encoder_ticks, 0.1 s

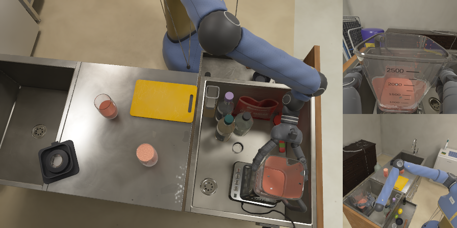R joints 108 23 -138 89 -84 -46 -56, 989 -436 929, 61 -72 -34, -76 -65 0, 152, tips 0 -92 176, 15 90 178, -15 90 178. Torso joints 602. Camera 913 -792 2041, -30 15 -94, 60 80 -6
3281,2310,482,3058,1091,1524,1415,152,0,-92,176,15,90,178,-15,90,178,602

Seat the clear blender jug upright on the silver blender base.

3306,2294,458,3078,1088,1551,1438,152,0,-92,177,15,90,178,-15,90,178,602
